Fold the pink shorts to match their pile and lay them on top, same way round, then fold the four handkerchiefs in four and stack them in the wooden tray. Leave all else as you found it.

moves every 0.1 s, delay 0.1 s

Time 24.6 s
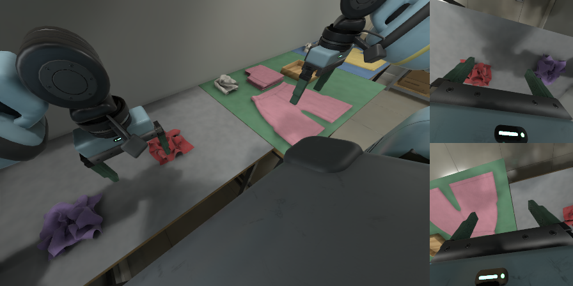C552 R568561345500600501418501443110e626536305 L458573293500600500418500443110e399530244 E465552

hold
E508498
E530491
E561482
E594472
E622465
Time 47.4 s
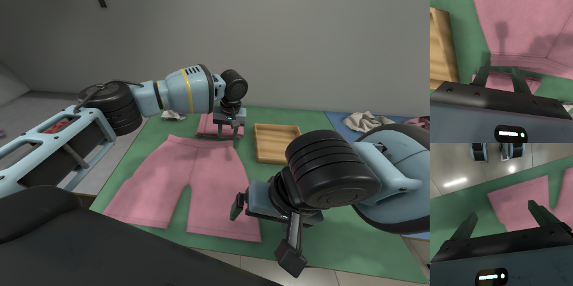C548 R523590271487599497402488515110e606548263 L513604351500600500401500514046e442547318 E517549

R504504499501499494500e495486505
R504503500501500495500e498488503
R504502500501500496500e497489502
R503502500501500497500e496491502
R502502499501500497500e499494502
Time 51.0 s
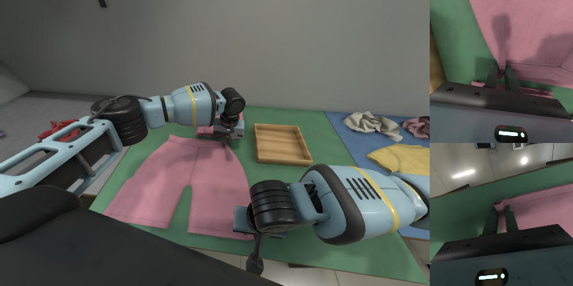C548 R523618271500600501401500514016e600555266 L513618352500600500401500514016e444554317 E517549

R497503500499501500500 L496501501
R497503500500500500495 L497502501500500500497
R497503500 L497502501
R497503500 L497502501
hold
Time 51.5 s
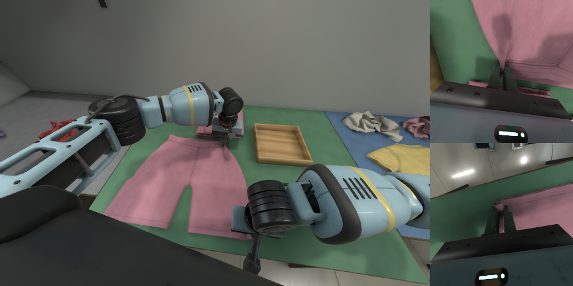C548 R522618271500600501401500514011e599555267 L511618352500600500401500514009e442554318 E517549

L498502501
R500503500499500500490
hold
hold
hold
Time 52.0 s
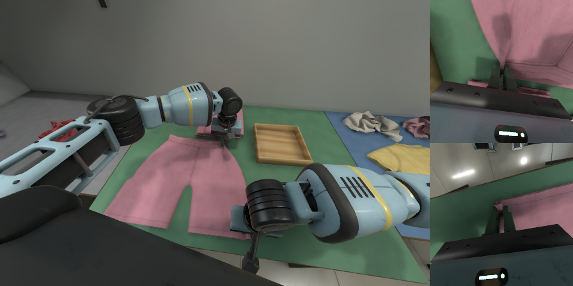C548 R521618271500600500401500514010e599555267 L511618352500600500401500514008e442554318 E517549

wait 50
R499498500 L499498501500500499500
R499492500 L499493500e495494501
R498486500 L498488500500500498500e493491502
R497481500 L498485500499500497500
R495478501 L496484501499500496500
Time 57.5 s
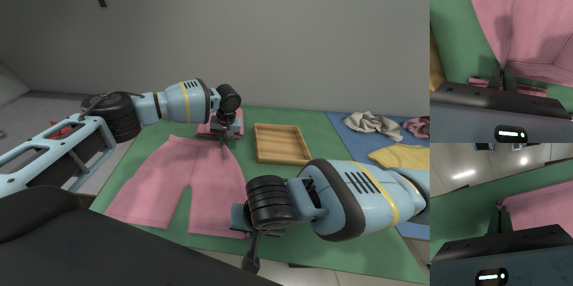C548 R521613271500600500401500514003e598553268 L510614352502600500401502515008e440552318 E517549

R494476501 L495483501500500496500
R493476502 L494483501500500496500
R492477502 L493484501499500497500
R490477502e489483507 L492485501499500497500
R489477502 L491485501499500496500
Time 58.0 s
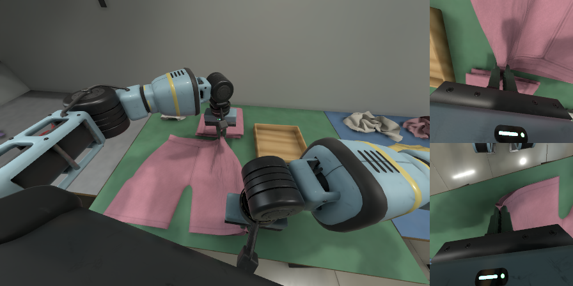C548 R517600272500600500401500514003e595547270 L507606352509600499401509514008e433549318 E517549

R488478502 L490486501499500496500
R487480502 L490486502500500496500
R486480502 L489488502500500496500
R485481502 L488489502499500497500
R483481503 L488490501499500497500
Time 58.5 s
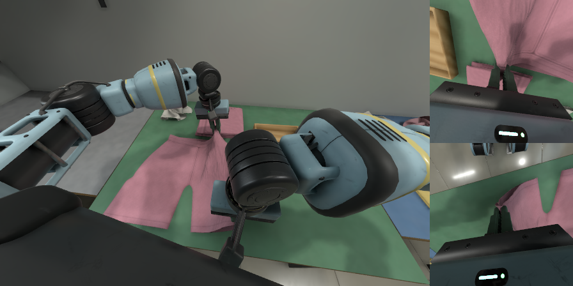C548 R510589273500600500401500514003e588539274 L501598353516599498402516514008e424547318 E517549

R483482503 L487490502500500496500
R482484504 L486491502500500496500
R481485504 L485492502499500496500e483496497
R480486503 L485494502499500497500
R480487503501500500500 L484494502499500497500
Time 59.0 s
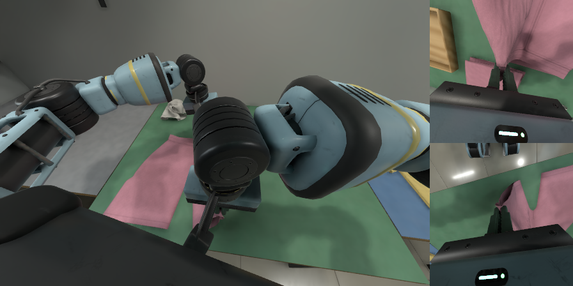C548 R500580275500600500401500514003e579533277 L494593354523597497404523514008e415546317 E517549

R481488503 L485494502499500496500
R482490503 L485496502
R485493503 L488497501500500498500
R489495502 L491498501500500498500
hold
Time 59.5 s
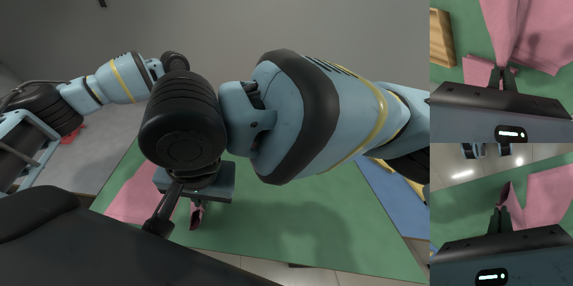C548 R491574276500600500401500514003e568529279 L487591355528596496405529514008e407546314 E517549

R499499500 L499500500
hold
R500500500
hold
hold
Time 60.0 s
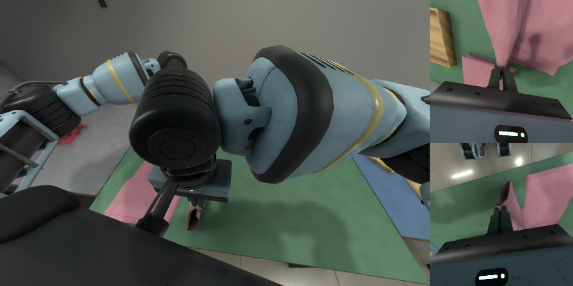C548 R490574276500600500401500514003e567529280 L486591355529596496405529514008e406546314 E517549

hold
R499500500
hold
hold
hold
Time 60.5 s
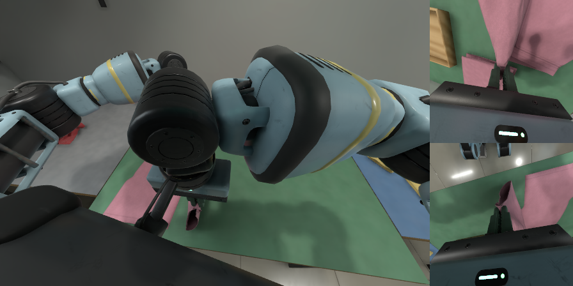C548 R490574276500600500401500514003e567529280 L486591355529596496405529514008e406546314 E517549

hold
hold
hold
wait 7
R501500500
L501500500 B500501500
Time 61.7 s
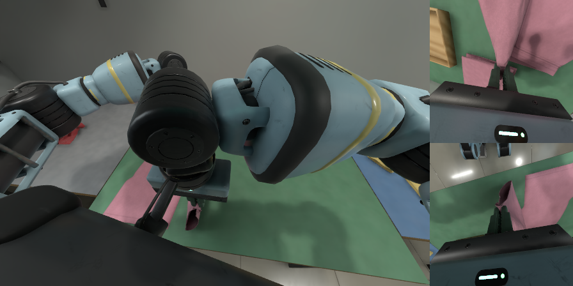C548 R490574276500600500401500514003e567529280 L486591355529596496405529514008e406546314 E517549

R502500500 L503500500 B499503500
R503500500 L503500500 B499504500
R504500500 L503500500 B499504500
R505500500 L505500500 B499504500
R507500500 L507500500 B498506500
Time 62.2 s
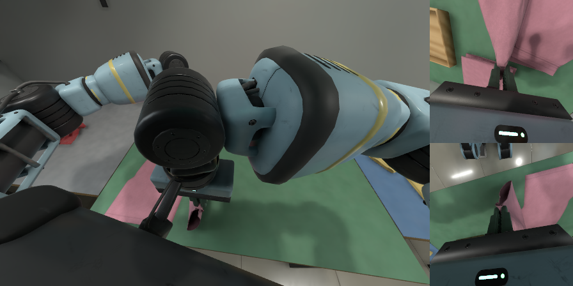C548 R491574276500600500401500514003e568529279 L487591355529596496405529514008e407546314 E517549

R507500499 L507500500 B498507500
R507500499 L507500500 B498508500
R509500500 L509500500500500499500 B498508500
R510500500 L511500499 B498509500
R510499499 L511500499 B498510500
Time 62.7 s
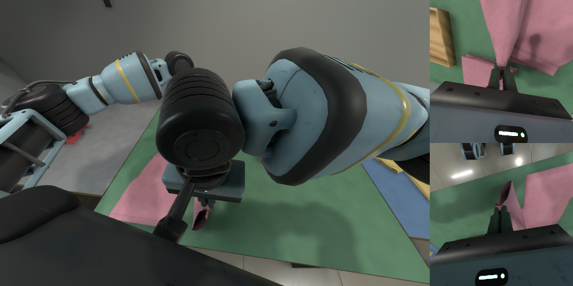C548 R495574276500600500401500514003e572530279 L491591355529596496405529514008e410547315 E517549

R511499499 L511499500 B497511500
R512500499e513496496 L511499500 B497512500
R513500499e513497496 L512500499 B497512500
R513500499 L514501499 B497513500
R514500499 L514501500 B496513500
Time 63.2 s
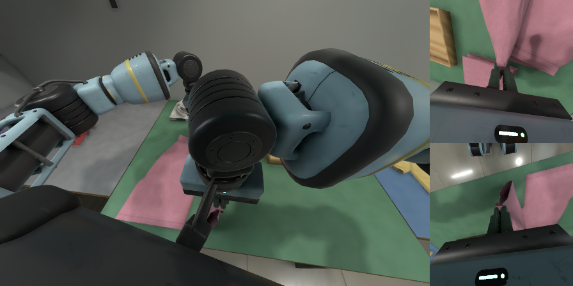C548 R502574276500600501401500514003e579529277 L498591355530595496406530514008e415547317 E517549

R514499499 L514498500e513495503 B496514500
R515500499 L515499499 B496515500
R516500499 L516500499 B496515500
R516500499 L515501500 B496515500
R516500499 L516500500 B496516500
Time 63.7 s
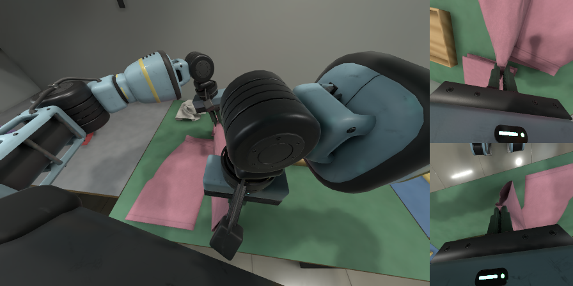C548 R510574275500600501401500514003e587530274 L506591354529596496405530514008e422546318 E517549

R517500499 L517500499 B496516499
R516500499 L517500499 B496516499
R517500499 L517500499 B496516500
R517500499499500500500 L517499499 B496517500
R517500499 L517499500 B495517500
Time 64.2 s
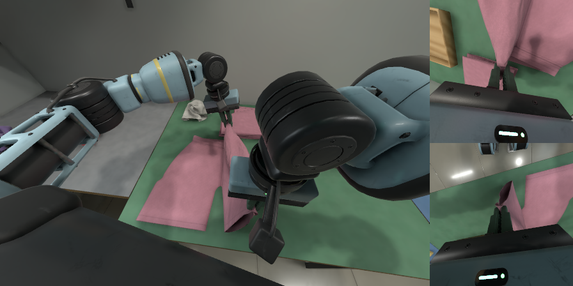C548 R519574275500600501401500514003e595531270 L515591354529596496405530514008e431546319 E517549

R517500499 L517500500 B495517500
R517500499 L517500499 B496517500
R517500499 L518500499 B496516500
R517500500 L517500500 B496516500
R517499499 L517500499e516495499 B496516500
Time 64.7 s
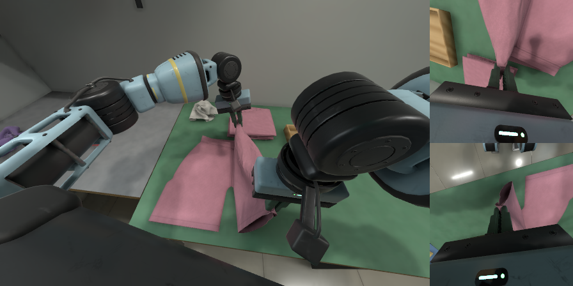C548 R528574274500600500401500514003e604533265 L524591353529596496405530514008e440546319 E517549

R516499499 L516499499 B496516500
R516500499 L516500500 B496516500
R516500499 L516500500 B496516500
R515500499 L515500499 B496515500
R514500499 L515500499 B496514500
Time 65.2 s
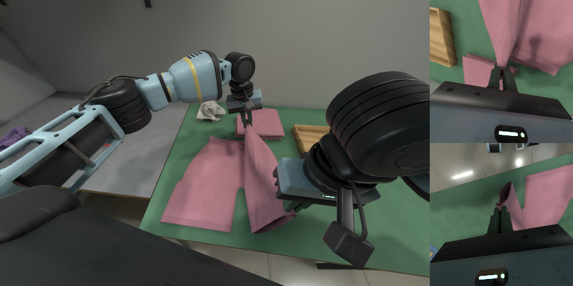C548 R537574274500600500401500514003e612534258 L533591353529596496405530514008e449544317 E517549

R515500499 L515500499 B496514500
R515500499 L514500500 B496513500
R513500499 L512500500 B497512500
R512500499 L512500499 B497512500
R512500500 L512500500 B497512500
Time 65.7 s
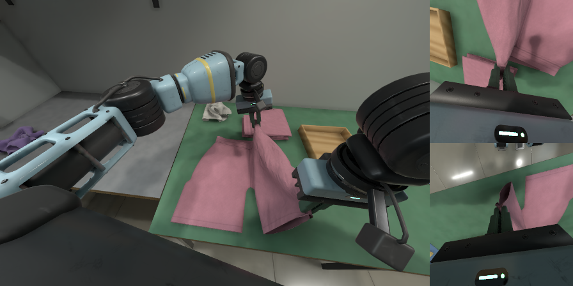C548 R545574273500600500401500514003e618535252 L541591352529596496405530514008e458544316 E517549

R510500500 L511500500 B497511500
R510500499 L510499500 B498510500
R510500499 L510500500 B498509500
R509500500 L509500500 B498508500
R507500500 L507500500 B498507500
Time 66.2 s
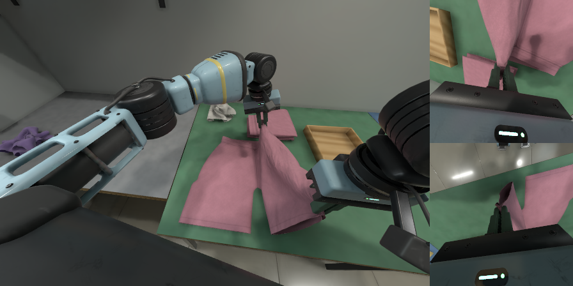C548 R551574273501600500401501514003e622536247 L547591352529596496405530514008e465544313 E517549

R506499499 L507499499 B498506500
R506500499 L506500500 B498505500
R505500500 L505500500 B499505499
R504500500 L503500500 B499504499
L502500500 B499503500
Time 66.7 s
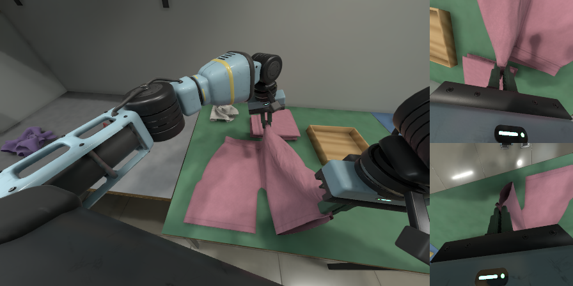C548 R554574273500600500401500514003e624537244 L550591352529596496405530514008e469543311 E517549

R502500500 L502500500
hold
hold
hold
hold
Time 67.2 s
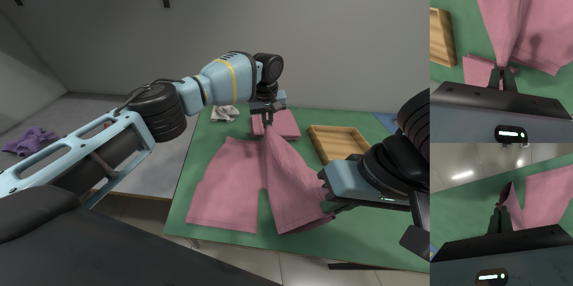C548 R555574273501600500401501514003e624537243 L551591352529596496405530514008e470543310 E517549

hold
hold
hold
hold
hold
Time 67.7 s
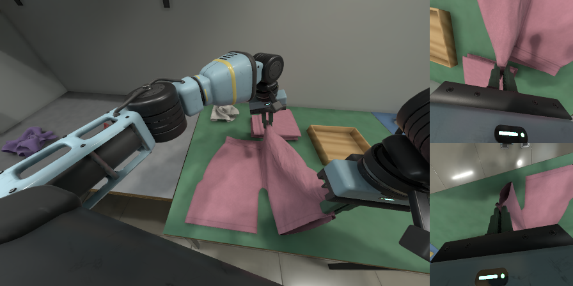C548 R555574273501600500401501514003e624537243 L551591352529596496405530514008e471543310 E517549

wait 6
R495497501 L499500500
R490495501500500499500 L497500501
R485493502e488486514 L495500502
R482492503500500499500e486480515 L494500502
R479492503500500499500e484482518 L494500501500500499500
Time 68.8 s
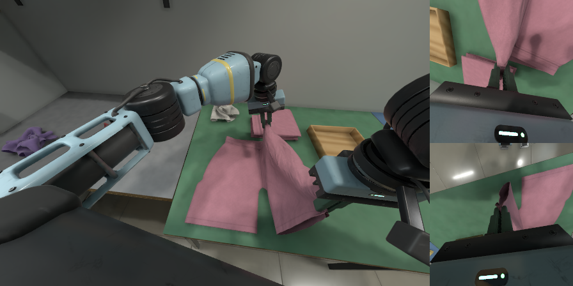C548 R550572274502600500401502514003e621534247 L549591352529596496405530514008e469543311 E517549

R477493502500500499500 L493500501
R477495503500500498500 L492499502
R477497503 L491500502499499499500
R476500504499500499500 L492501501
R476501504500500498500 L491501501
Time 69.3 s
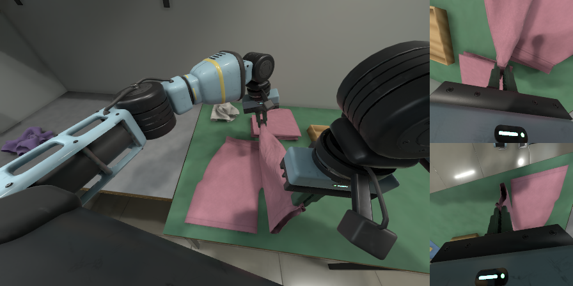C548 R538569275504600500401504514003e611527258 L545591353531595496406531513008e464544313 E517549

R476501503500500498500 L491502501
R476501503500500498500 L489502501500501499500
R476502504 L490503501
R476503504500500498500 L490503502
R477504503 L490503501
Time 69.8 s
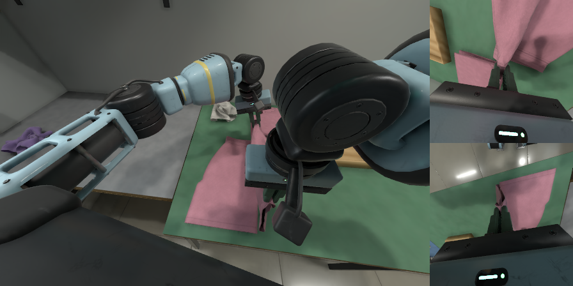C548 R524570277508600499401508514003e598525267 L540592354532595495406532514008e457546315 E517549

R477506503500500498500 L489503501500499499500
R477508503 L490504501
R478510503500500498500e476499510 L490505502500500499500
R479511503e475500509 L490506501
R479512503500500498500e475503509 L490506501
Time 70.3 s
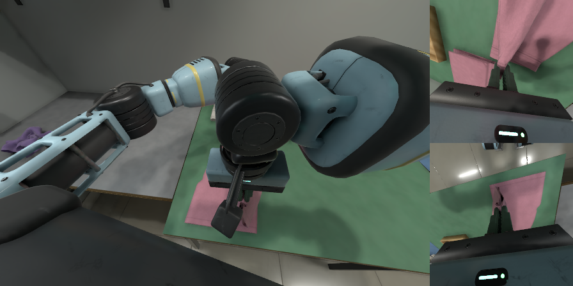C548 R512574279512599499402512514003e584525274 L534594355533594495407533513008e450548317 E517549

R480513503e476505508 L491507502500500499500
R481514503500500498500e478505507 L491507501
R481515503e478504506 L491507501
R482516503500500498500e479506505 L491507501500500499500
R483517502 L492509501
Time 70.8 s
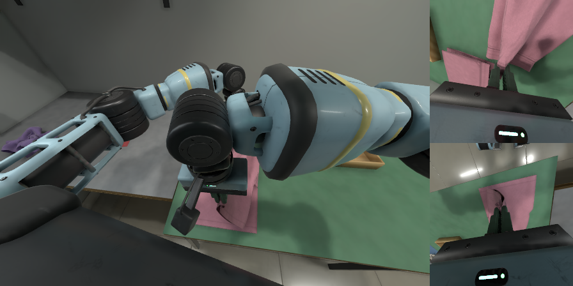C548 R501582281515599498402515514003e572527278 L529598355534594495407535513008e445551318 E517549

R483518502500500498500 L492509501
R485519502 L493510501499500499500
R486520502500500498500 L493510501
R487520502 L494510501500500499500
R488520502500500498500 L494511501
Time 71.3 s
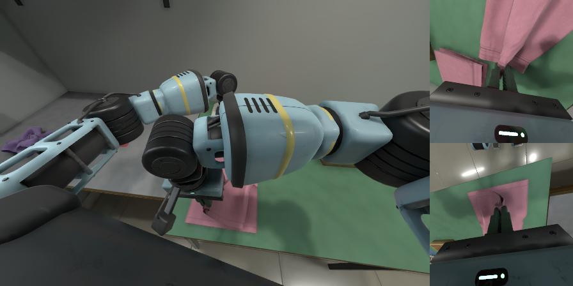C548 R493592282518598498403519514003e561533281 L525603356536593495408536513008e440554318 E517549

R489522502 L494512501500500499500
R490523501500500498500 L495512500e494503500
R492523501 L496511500
R493522501499500498500 L497511501500500499500
R495521501 L498511501
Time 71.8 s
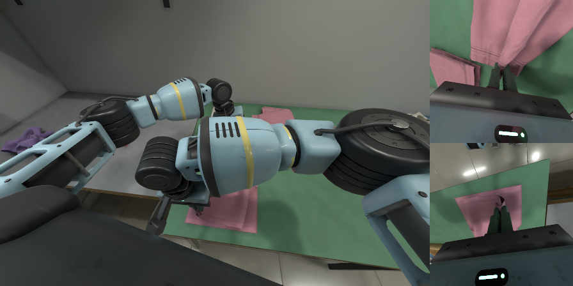C548 R487604282521598497403522514003e553539281 L523609356537593495408537513008e437557317 E517549

R496520501500499499500e493521499 L498510500
R497516500500499499500e496524498 L499507500
R498512500500500499500e497518498 L499505500
Re498508499 L500503500500500499500
R500502500
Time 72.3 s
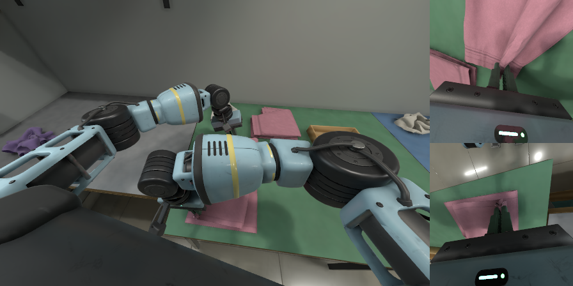C548 R485613283524597497404524513003e549549281 L522614356538592495408538513008e436559317 E517549

L500500500
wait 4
R501500500
hold
hold
hold
R498503497500500501500 L499501500
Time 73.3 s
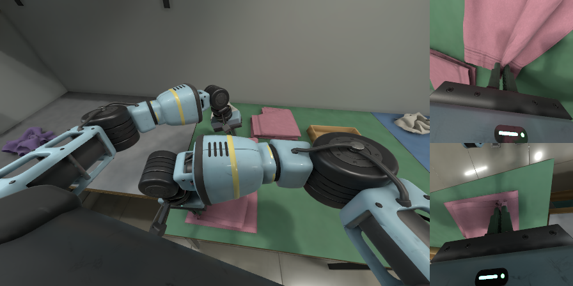C548 R486613283524597497404524514003e549550281 L522614356539592495409539513008e436560317 E517549

R497506495500500502517 L498502500500500500512
R496504496500500503500 L497501501
R496500499501500504527 L496499501500500500530
R495498501501500505500 L495496501
R493498501501500505524 L493495501500500500524
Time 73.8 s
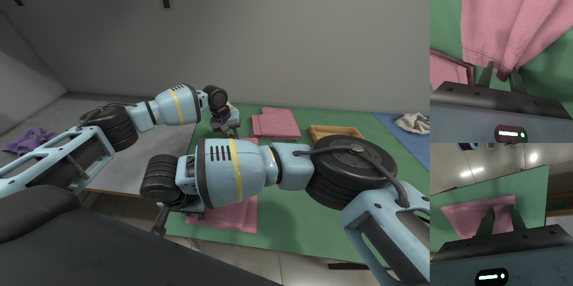C548 R484614282518598498403519514037e550551281 L520614357539592495409539513038e435560317 E517549

R492497501501500505500 L492495501
R493496501501500505500 L491494501
R495492500500500505500 L493492501
R498487500500500504500 L495489500500500501500
R501480500501500504500 L496483500500500504500
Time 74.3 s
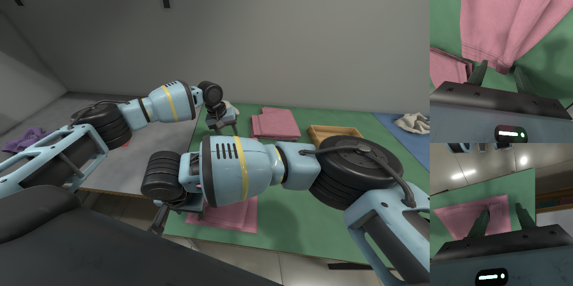C548 R480611282509600498401509514058e553551281 L517611357538592495409539513058e431559317 E517549

R503474499501500505500 L495476501501500507500
R506471499500500506500 L497473501501500509500
R507473499500500505500 L498475500501500510500
R505484500 L499484500
R501495500
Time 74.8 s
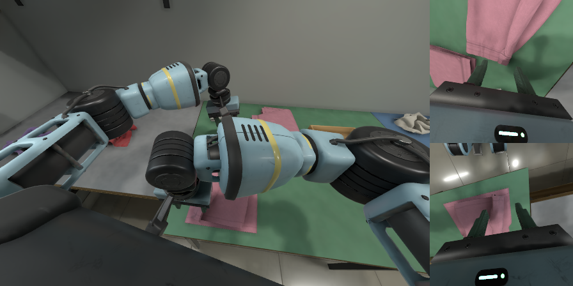C548 R483598282500600500401500514058e560547281 L515598357525597496404526513058e434550318 E517549

R499500500500500500500 L499500500500500501500
hold
hold
hold
hold
R510497500500497500500e510494500
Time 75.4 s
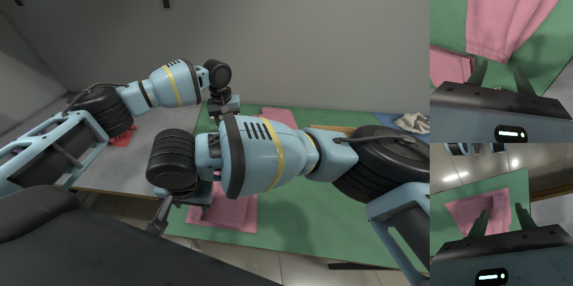C548 R483598282500600500401500514058e560546281 L514598357524597497404524513058e435549319 E517549

R521494500500494500500 Le498496500
R530492501500491500500
R536490501500489500500
R541491501499487500500
R543492501499486500500
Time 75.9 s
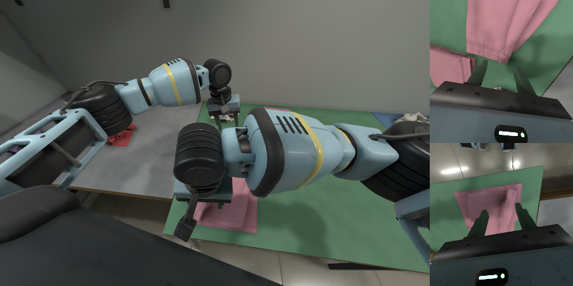C548 R495594282500600501400500501058e573543279 L514597357524597497404524513058e435548319 E517549

R542495502500485500500
R542498502500484500500
R541499503500484500500
R541500503499483500500
R540500503499483500500
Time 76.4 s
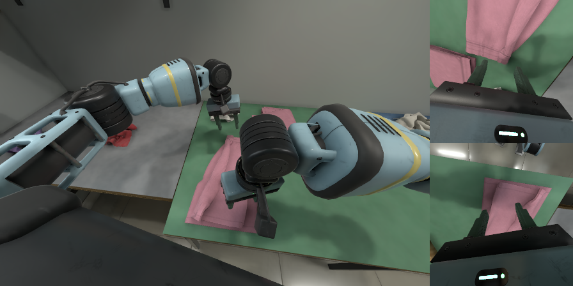C548 R518592283500600501404500473058e595543271 L514597357524597497404524513058e435548319 E517549

R539500504500483500495
R539500504500482499500
R539500504500482499500e528497476
R538500505500483500500e526496475
R537500506500483500500
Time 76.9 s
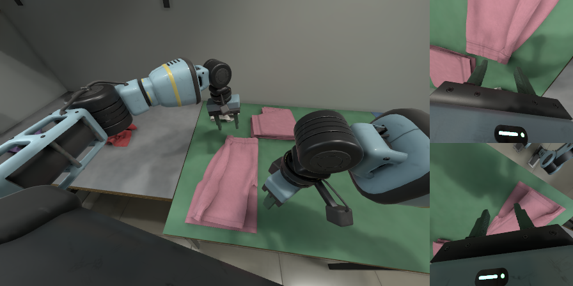C548 R540592285500600500418500443053e612543258 L514597357524597497404524513058e435548319 E517549

R537500506500482500500
R536500506500482500500
R533500506500484500500
R529500505501486500497
R523500504501489500500
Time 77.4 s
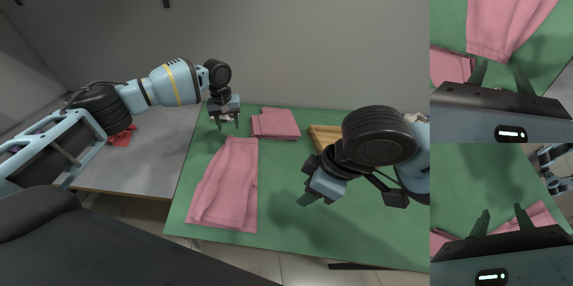C548 R559592288500600500440499420053e623543245 L514597357524597497404524513058e435548319 E517549

R516500503500491500500
R508500502
hold
hold
R500500500 L503500499500500502500
